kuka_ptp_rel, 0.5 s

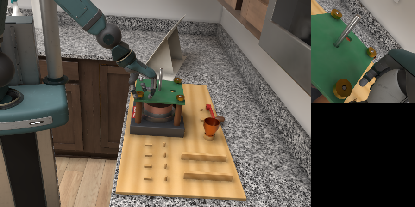R joints -78 4 130 9 0, 137 449 1093, 0 0 -100, 20 98 0, 20, tips 16 23 124, 15 71 125, 7 44 74. Torso joints 700. Base. Camera 980 180 1556, -82 31 -49, 31 95 8

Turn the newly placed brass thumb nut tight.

PTP_REL {A1 -1.64, A2 -0.90, A3 0.74, A4 0.04, A5 0.13}
GRIP(19.5)
